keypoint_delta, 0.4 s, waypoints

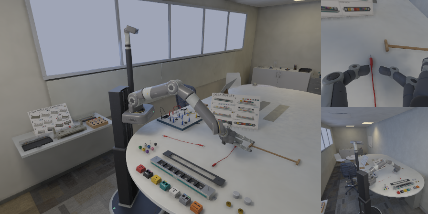R 519 737 1227, 62 65 43, 65 -13 -75, 21, tips 0 -23 158, 30 125 157, 0 21 160, -30 125 157. Base. Camera 798, -1 35 94, 100 2 0

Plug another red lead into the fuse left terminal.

R535535517480500515488500523t500500500i500500500m500500500r500500500 B500500500
